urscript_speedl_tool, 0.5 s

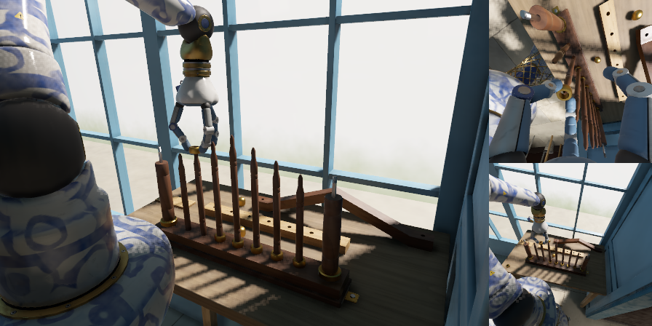R -113 211 716, -6 99 -9, 100 7 6, 56, tips 0 -23 146, 55 32 147, -18 11 146. Base. Camera 473, -1 34 94, 100 4 0

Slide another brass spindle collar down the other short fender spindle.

speedl(in_tool([0.004, 0.003, 0.022, 0.43, -0.73, 0.01]), a=5)
rq_move(182)
set_thumb([0.000, 0.000, 0.000])
set_index([0.000, 0.000, 0.000])
set_middle([0.000, 0.000, 0.000])
set_base([0.000, 0.000, 0.000])
